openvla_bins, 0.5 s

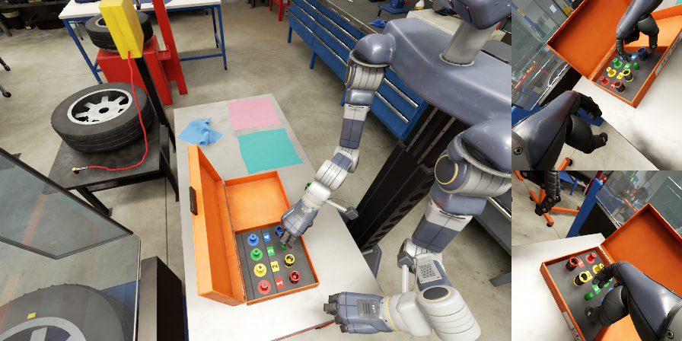R 127 212 735, 0 64 77, -76 50 -42, 44, tips 15 17 124, 23 76 126, 6 76 125, -10 40 66, -21 39 59. L 222 350 581, 1 63 77, 98 13 -12, 33, tips 15 -23 125, 23 -71 126, 7 -71 125, -10 -40 66, -22 -39 60. Base. Camera 817, -1 -63 -77

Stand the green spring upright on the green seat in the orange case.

155 67 177 129 124 123 117 128 128 128 128 129 128 128 128 128 128 128 128 128 128 128 128 128 128 128 128 128 87 128 128 128 128 128 128 128 128 128 128 128 128 128 128 128 128 128 128
